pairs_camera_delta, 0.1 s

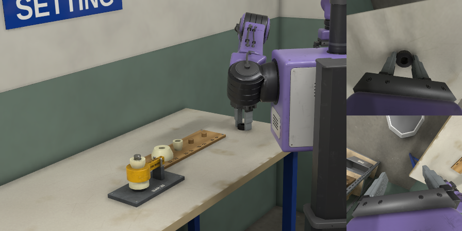R 512 -155 1799, 4 95 30, -100 4 -1, 94. L 265 36 2120, 4 95 30, 55 23 -80, 43. Base. Camera 697, -4 -95 -30

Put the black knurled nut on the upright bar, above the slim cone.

R: position x=+0 y=+0 z=+0 | L: position x=-2 y=-30 z=-11 rotation rx=-0.1 ry=-1.2 rz=-0.4 grip=-10 | base forward=+0 left=+0 turn_left=+0.0
